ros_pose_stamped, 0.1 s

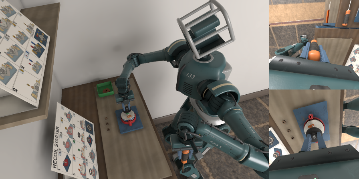R 456 -90 125, 1 0 -100, -100 -1 -1, 21. L 296 390 283, -1 4 -100, 98 -20 -2, 29. Base. Camera 523 754 1030, -12 -74 -67, -97 24 -10
right_pose: {position: {x: 0.4556, y: -0.0899, z: 0.1251}, orientation: {x: -0.709, y: 0.705, z: -0.002, w: 0.002}}
right_gripper: {position: 0.0215}
left_pose: {position: {x: 0.2956, y: 0.3903, z: 0.2828}, orientation: {x: -0.776, y: -0.630, z: -0.007, w: 0.017}}
left_gripper: {position: 0.0289}
base: {forward: 0.0000, left: 0.0000, turn_left: 0.000}

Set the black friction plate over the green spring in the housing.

right_pose: {position: {x: 0.4556, y: -0.0899, z: 0.1216}, orientation: {x: -0.709, y: 0.705, z: -0.002, w: 0.002}}
right_gripper: {position: 0.0129}
left_pose: {position: {x: 0.2955, y: 0.3903, z: 0.2831}, orientation: {x: -0.776, y: -0.630, z: -0.007, w: 0.017}}
left_gripper: {position: 0.0005}
